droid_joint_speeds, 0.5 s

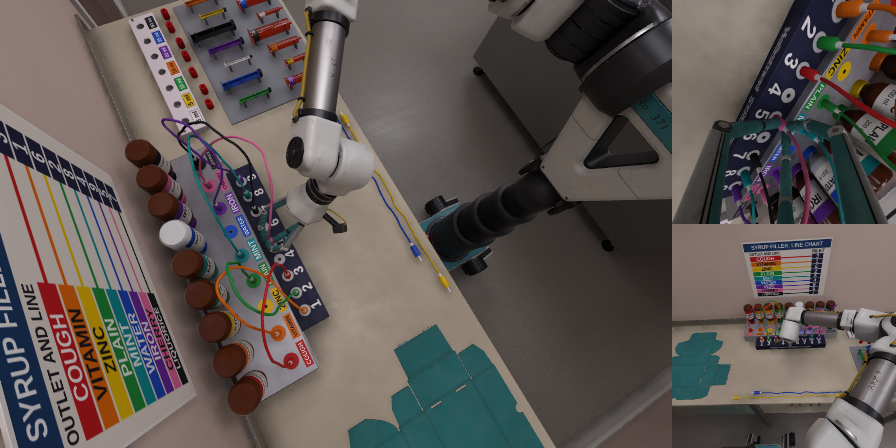R joints 103 48 -117 106 -124 54 -107, 641 -199 71, 59 0 -81, 81 0 59, 8, tips 0 -12 198, 5 8 199, -7 8 199. Torso joints 389. Base. Camera 624 -16 784, -18 -20 -96, -88 48 7

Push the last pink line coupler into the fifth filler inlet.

[0.00, 0.00, 0.01, 0.00, 0.01, 0.01, 0.00, 0.88, 0.000, 0.009, -0.004, -0.012, -0.008, -0.008, 0.013, -0.008, -0.008, 0.000, 0.000, 0.000, 0.000]
